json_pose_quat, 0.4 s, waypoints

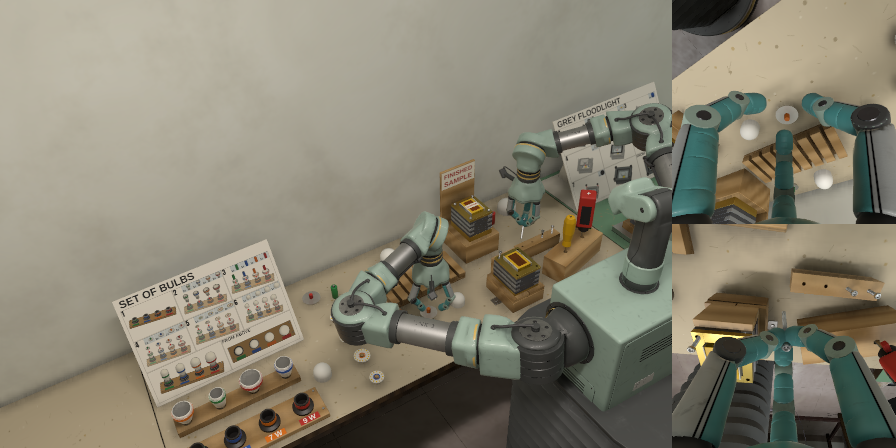R 530 -169 176, 1 0 -100, -41 -91 -1, 0, tips 0 -6 146, 8 4 146, -7 4 146. L 429 201 149, 0 0 -100, 0 100 0, 38, tips 0 27 147, 23 -14 147, -24 -13 147. Base. Camera -520 795 1344, 72 -28 -63, -44 -89 -12
{"right": {"position": [0.530, -0.169, 0.176], "rotation": [0.003, -0.977, 0.212, -0.005], "gripper": 0.000, "thumb": [0.000, -0.006, 0.146], "index": [0.008, 0.004, 0.146], "middle": [-0.007, 0.004, 0.146]}, "left": {"position": [0.429, 0.201, 0.149], "rotation": [0.001, -0.002, -1.000, 0.001], "gripper": 0.038, "thumb": [0.000, 0.027, 0.147], "index": [0.023, -0.014, 0.147], "middle": [-0.024, -0.013, 0.147]}, "base": [0.000, 0.000, 0.000]}

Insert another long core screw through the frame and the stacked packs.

{"right": {"position": [0.488, -0.121, 0.204], "rotation": [0.000, -0.991, 0.135, -0.001], "thumb": [0.000, 0.000, 0.144], "index": [-0.001, 0.000, 0.142], "middle": [0.001, -0.001, 0.142]}, "left": {"thumb": [0.000, 0.027, 0.146], "middle": [-0.023, -0.013, 0.147]}}
